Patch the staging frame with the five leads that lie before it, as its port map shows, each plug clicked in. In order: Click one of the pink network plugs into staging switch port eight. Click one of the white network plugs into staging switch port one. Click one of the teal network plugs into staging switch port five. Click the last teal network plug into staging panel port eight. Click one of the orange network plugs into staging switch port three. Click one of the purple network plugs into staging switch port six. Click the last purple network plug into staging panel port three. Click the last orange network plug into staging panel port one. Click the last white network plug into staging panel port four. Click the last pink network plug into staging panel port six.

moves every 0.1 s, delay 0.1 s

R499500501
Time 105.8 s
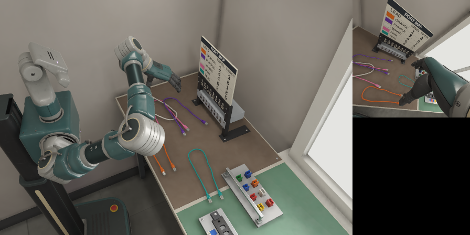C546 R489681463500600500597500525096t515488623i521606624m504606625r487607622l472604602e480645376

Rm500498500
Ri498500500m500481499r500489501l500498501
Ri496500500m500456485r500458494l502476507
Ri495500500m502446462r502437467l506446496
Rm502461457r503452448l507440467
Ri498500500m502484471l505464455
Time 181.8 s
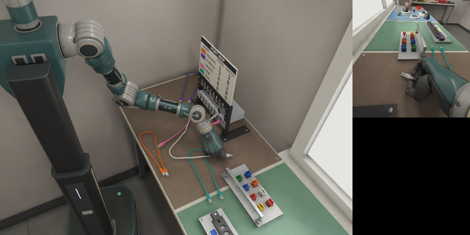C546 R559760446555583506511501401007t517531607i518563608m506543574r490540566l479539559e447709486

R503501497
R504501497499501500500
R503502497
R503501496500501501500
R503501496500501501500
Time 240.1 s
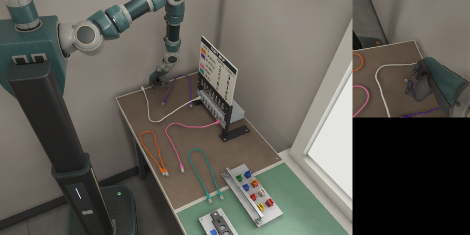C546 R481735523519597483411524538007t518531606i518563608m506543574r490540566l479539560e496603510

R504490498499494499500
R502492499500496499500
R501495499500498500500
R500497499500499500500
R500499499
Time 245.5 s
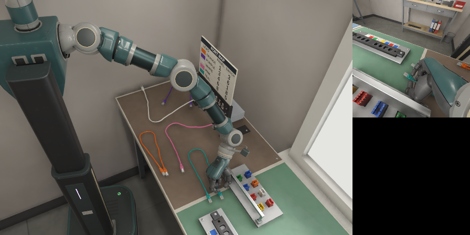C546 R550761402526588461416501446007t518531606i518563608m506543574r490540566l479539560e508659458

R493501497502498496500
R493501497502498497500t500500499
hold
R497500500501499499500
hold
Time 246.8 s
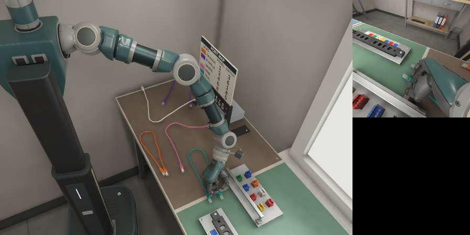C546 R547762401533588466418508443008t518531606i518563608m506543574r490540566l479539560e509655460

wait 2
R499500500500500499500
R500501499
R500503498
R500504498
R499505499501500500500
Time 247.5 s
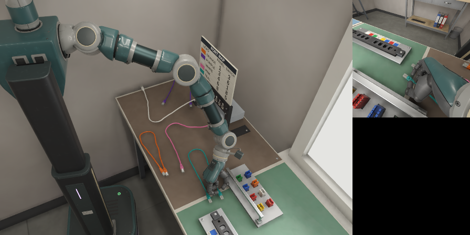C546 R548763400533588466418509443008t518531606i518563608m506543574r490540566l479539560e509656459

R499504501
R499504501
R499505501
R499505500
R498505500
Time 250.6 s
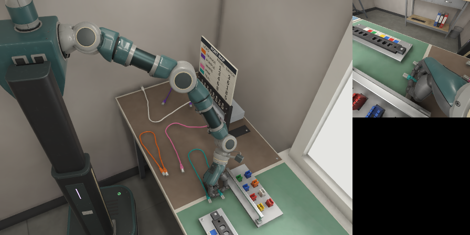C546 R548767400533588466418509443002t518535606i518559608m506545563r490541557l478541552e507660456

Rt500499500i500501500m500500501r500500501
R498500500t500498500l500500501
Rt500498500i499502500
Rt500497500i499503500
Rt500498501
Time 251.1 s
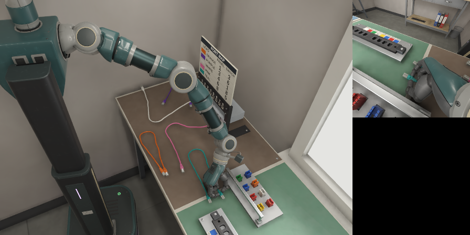C546 R548767400533588466418509443004t518533606i518560608m506545564r490541558l478541552e507660456

Ri499503501
Ri499503501
R499499500499502504500t500501499
R500499500499503508500t500501499i499503501
Ri499502501
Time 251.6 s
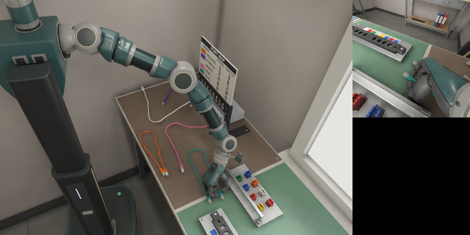C546 R548767400531589466418507444007t518531606i518562607m506545564r490541558l478541552e506662456

R498498500500501502500
hold
Ri500501501
hold
Ri500500501
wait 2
R498499500
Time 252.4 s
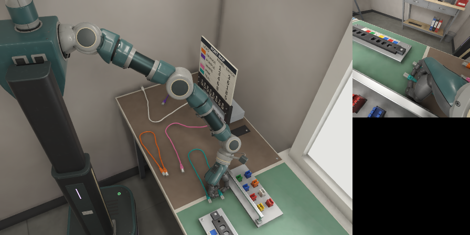C546 R548767399525590465416502446007t518532606i518564609m506545564r490541558l478541552e504665453

R497500500499500500500i500499500
R497501501
R497502502i500500499
R498503502
R498505502
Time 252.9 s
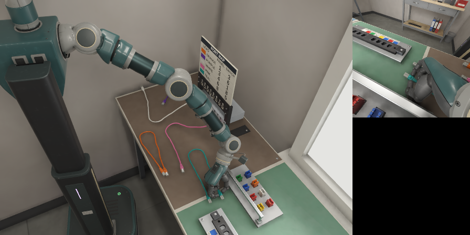C546 R548767399525590463416501446006t518532606i518562607m506545564r490541558l478541552e504666453

R498498501500500500500
Ri499501503
R499498501
Rt500499501i500501501m500499503r500500502l500500501
hold
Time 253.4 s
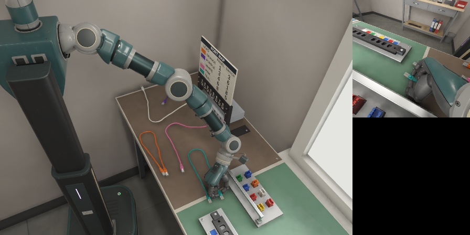C546 R548767399525590463416501446006t518532606i518563608m506545564r490541558l478541552e504667453

Rr500499501
Rt500502500i500498500m500500508r500499507l501498507
R498499502t500505500i501495500
hold
Rt500501500i500498500
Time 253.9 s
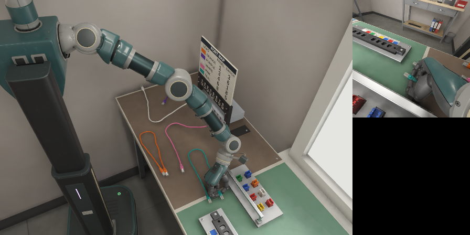C546 R548767399525590463416501446002t518535607i519560608m506544574r490540566l479539560e504667453

Rt501504497i501494497m500500499r500500499l500500499
R498500501t501513492i502487492m500500497r500500497l500500497
Rt502516490i503484490l501500497
R498499501t502514492i503487492m500500497r500500497l501501497
Rt502516491i503485491m500500497r500500497
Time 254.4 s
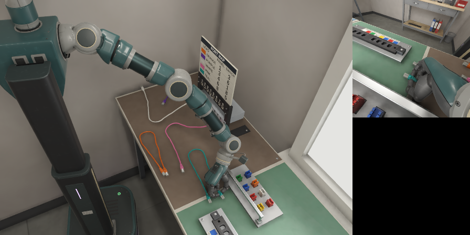C546 R548767399525590463416501446001t518535606i518559607m506544571r490540563l479539557e503667453

Rt502517490i503483489m500500497l500500498
Rt502515491i502485490m500500497r500500497l500500498
R498499501t502517490i503483489m500500497l500500498
Rt502518488i504482488m500500497r500501497l500501498
Rm500500497l500501498
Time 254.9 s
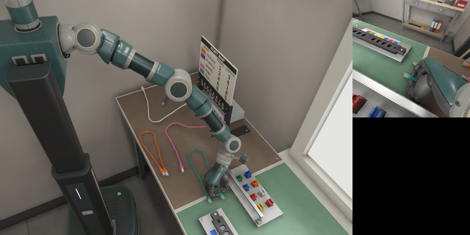C546 R548767399525590463416501446001t518535606i518559607m507544566r490540559l479540554e503667453

Rr500501498l500501498
Rm500501498r500501498
R498497501
R497494501
R493488502499501499500t502517490i504483489r499502499l500501499
R488483504497501498500t502512493i503487492m500501499
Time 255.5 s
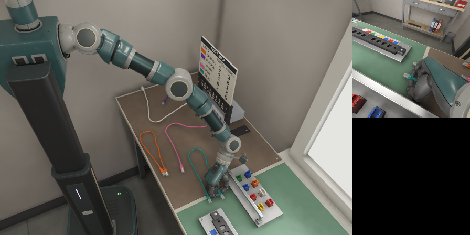C546 R548767399525590464416501446002t518535606i518559607m506545563r490542556l478541551e504666454

R482476509495501497500t501508496i502491495l500501499
R477471515493500496500t501507496i501492495
R475467523493498495500t501508496i500491495
R474467529493496495500t501507497i501492496
R475468532492495495500i500492496l501499501
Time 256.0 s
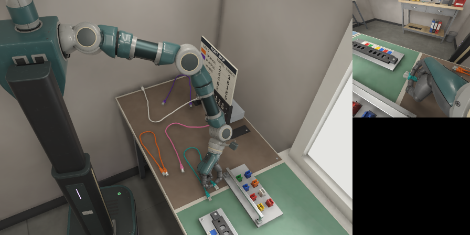C546 R540755405531585456417501445002t518535605i519559607m506546562r490543555l478543550e512646469

R476468532492494495500
R478465530492494495500t501511495i501489494m500499501
R480462527492493495500t502514493i503487493
R484459523491492495500t502516491i503485491
R487456519490491495500t502517490i502483489
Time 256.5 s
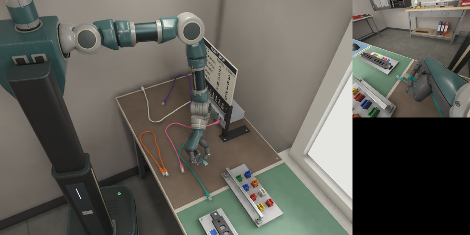C546 R529736420544575450424501435002t518535606i520559608m506545563r490544556l478542551e511626484

R490453516489491495500t503519489i500481487
R490453515490490495500t504520488i503480486
R490453515490490495500t503520487
R490454516490490495500
R490455519491489495500e482474524
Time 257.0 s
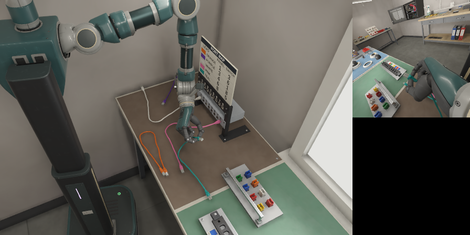C546 R524712430559561448437495422001t518536606i518559608m506545563r490544556l478542551e506609495

R489459523492488495500e481476523
R488471531495486496500t503517490i504483489m500500499
R487486540498484498500t502516490
R487497545500484501500t502518489i504482488
R487504546500484502500t503520487i505480486
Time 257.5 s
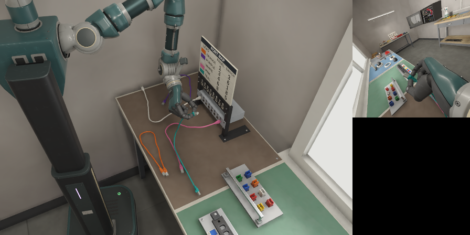C546 R518695447576552461460490409001t518535606i518559608m507545562r490544556l478542551e496597505

R487506547501484502500t503519488i505481487
R487507547501484503500e499508507
R487506547501484503500t503520487i505480486m500500501
R487506546501484503500t503519488i505481487
R488508545501483503500t502515491i503484490m500501500
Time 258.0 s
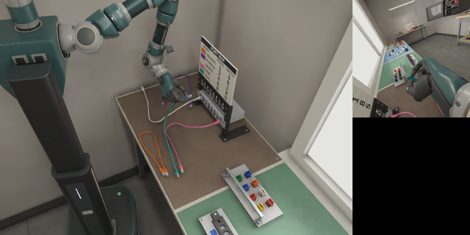C546 R513698471581555482485489402001t518536606i518559608m507545562r490544556l478542551e496599508

R491510543501483504500e498511510
R498515534501483507500
R505521523501484510500
R512527509501485512500i501484489
R517531501500486513500t502513493i501486491
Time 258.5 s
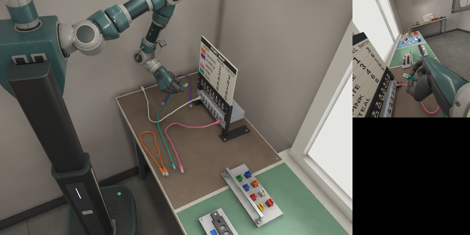C546 R510705492576564506516491402002t518536606i521559608m506546562r490544556l478542551e496605511

R518532497499487514500t502515491i501484489
R518532497498487514500t503517490i504483488
R518531497497486514500t503519488i504481487m500499500e511510486
R519532497497486514500t503520488i504480486e512512484
R519532497496486514500
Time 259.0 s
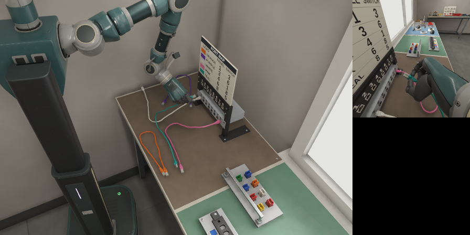C546 R519723493555581520540495409002t518535606i518559608m507545562r490544556l478542551e500610506

R519532497495486513500e510513486
R518531498495487512500e512516480
R519531500495488511500
R520527503496491508500
R519522505498494505500e510518479
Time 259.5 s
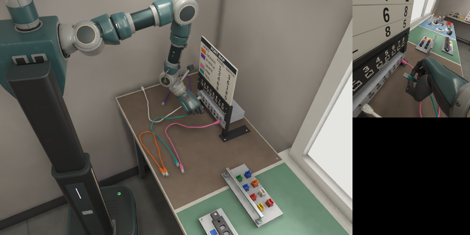C546 R528740492530593522561499421002t518535606i518559608m507545562r490544556l478542551e506617498

R514515506
R509509504t503519488i504482486
R506504502t503517490i504483488
R503502501t502513493i503487491m500501499l500501499
R501501501t501509496i502490494
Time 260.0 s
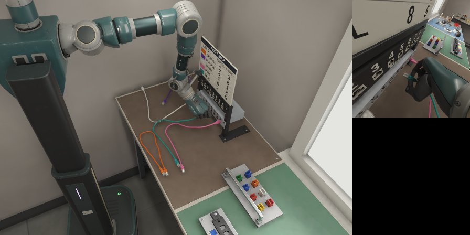C546 R535748495525594522565500424002t518535606i518559608m507545562r490544556l478542551e510624491

hold
Rm500500501l500499500
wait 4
R500500498
hold
hold
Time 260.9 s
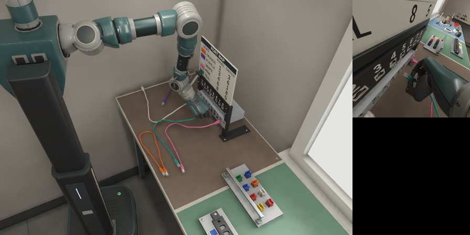C546 R536748495525594522565500424002t518535606i518559608m506546562r489544555l477542550e510624490

hold
R500500500499499500500
R501501501498497501500
R502501502498496501500
R503501502498496501500
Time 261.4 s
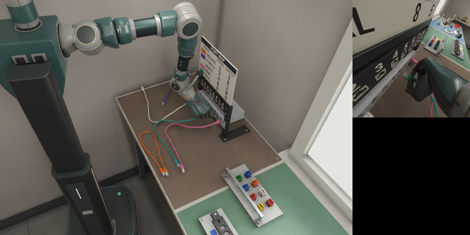C546 R537749495524595521567500426002t518535606i518559608m506546562r489544555l477542550e510625490

R503501502498495501500
R502502502498495501500
R502502503498495501500
R503501503498495501500
R502500502498496501500
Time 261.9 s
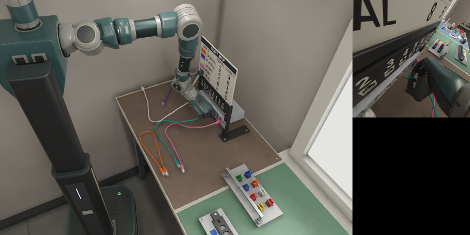C546 R538750497520596519573498432002t518535606i518559608m506546562r489544555l477542550e510626489

R501500501
hold
R501498499
R501497499
R501497498t501510495i502489493l501500501
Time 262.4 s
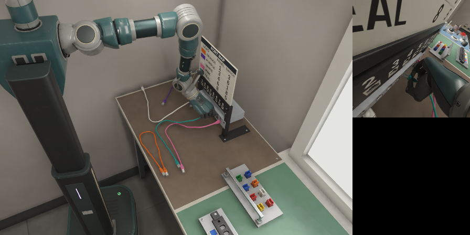C546 R539750497519596518575498434002t518535606i518558608m506546562r489544555l477542550e510626489

R501498498501502499500t502513494i503488492
R500499499501505498500t502515492i503486490
R499499501502507497500t503517491i503484489
R498500501502509497500t503515491
R498500502503509496500t503511494i501488492m500500499l500501499
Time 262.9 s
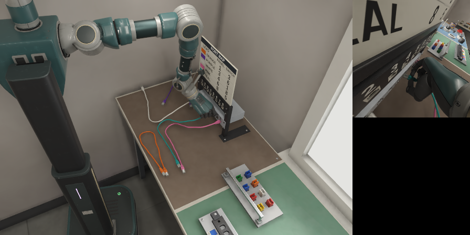C546 R540750498523595519570497428002t517535607i519559608m506546562r489544556l478542551e510626488

R498501501503510495500t502509495i502491494
R499502501503509495500
R500502501502506497500m500500501l501499501
R501501501502502498500
R502500501502500498500
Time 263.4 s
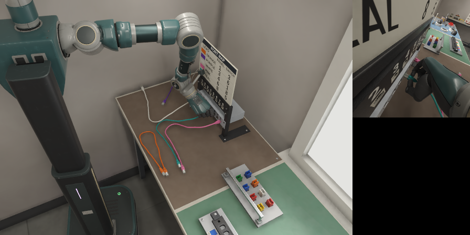C546 R540751499532593519559496419003t518534606i518558607m506546562r489544555l478542551e511632483

R503499501502499497500
R503499501
R503500501501500498500
R503500501502500497500
R502500501t501512494i502490494
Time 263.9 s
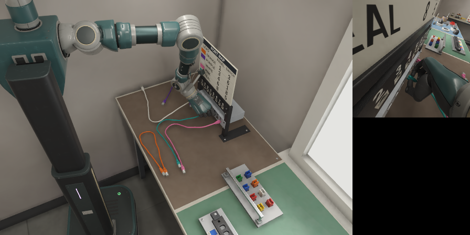C546 R542751500536591522559496419003t519534606i518558607m506546563r489544556l478542551e512633482

Rt501515492i502488493
Rt501517491i503486492
R502500500t502519489i504484490
Rt502521488i504483489
R503500501t502522487i504482488
R504500502
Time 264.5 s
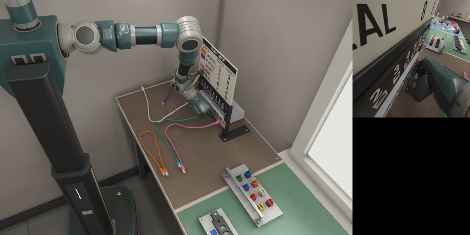C546 R542750500537590523559496419003t518534606i518558607m506546563r489544556l478542551e512634482

R506500502
R507500503
R508499504
R509499504
R510500504
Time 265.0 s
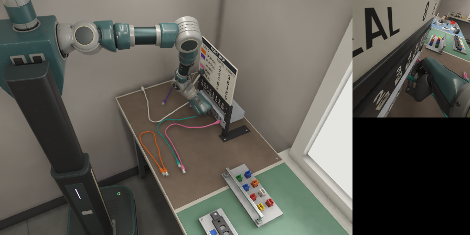C546 R542750501537590523559497419003t518534606i518558607m506546563r489544556l478542551e512634481

hold
hold
R506500502
R504500501
R501500500
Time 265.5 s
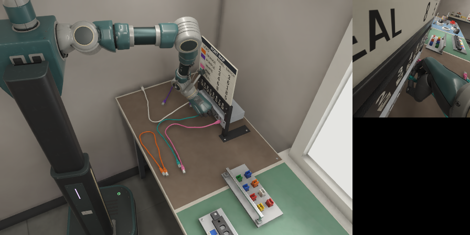C546 R543750501537590523559497419003t517534606i518558607m506546563r489544556l478542551e512634481

R499500498
R497500497
R495500496
hold
hold
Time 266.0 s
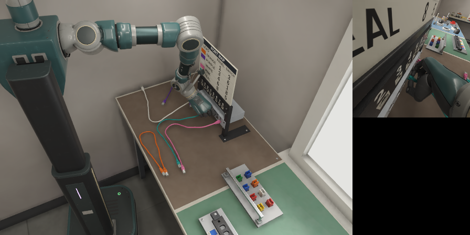C546 R543750501537590523559496419002t517534606i518558607m506546563r489544556l478542551e512634482

hold
R498498499500500500500
hold
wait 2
R499499499500500500500
hold
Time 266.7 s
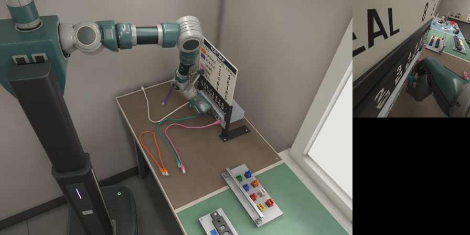C546 R542750501538590523559496419002t518535607i518558608m506546563r489544556l478542551e512634482

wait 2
Rt502515491i503486492
Rt501505498i501495498
Rt500499500i500501500
Rt500498500
Rt500498500i500502499
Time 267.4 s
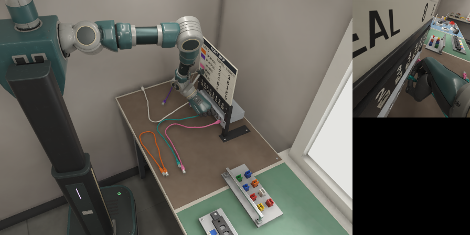C546 R542750501538590522558496419004t518534607i518559608m506546563r489544556l478542551e512634482

Rt500498500i500502500
Rt500498500i500503500
Rt500498500i500502500
R498497499t500499500m500499502r500499502l500499501
R494491496m500499505r500499504l500499504
R489484491501500500500m500500506r500499504l500499503
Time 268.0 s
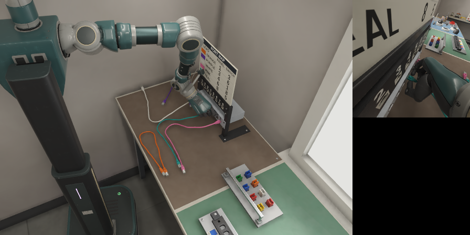C546 R542750500537590523559496419008t518530607i518562607m506545563r490543556l478541551e512633482

R482480485501504500500m500500506r501497504l501499505
R477480479501510500500m500500505r501498504l501500503
R475485477501515500500m500499504r500500502l500501503
R476489476501518500500m500499503r500500502l500500502
R477492476501520500500r500500502
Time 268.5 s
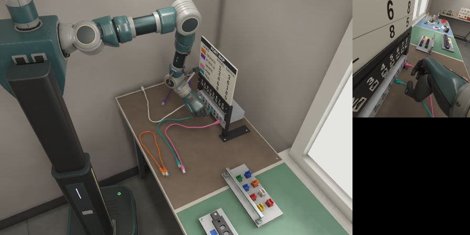C546 R532741491540590518546498411008t518530607i518563607m506544573r490541563l478540557e509621493

R477492476501520500500m500500501r500500502
R476492477501520500500r500500502l501500501
R477492477501520500500
R478494477501519500500l501499501
R480495478501519500500
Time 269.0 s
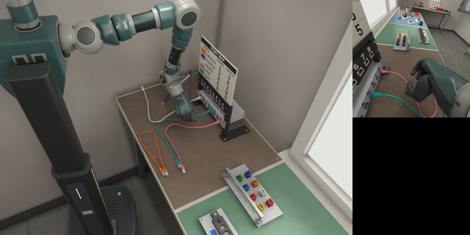C546 R522737479545589506515499401008t518530607i518563607m506544574r490540565l479540559e508618494

R482499479501520499500
R485502481501520499500
R487506482500519499500
R489507483500519499500
R489508483500519498500
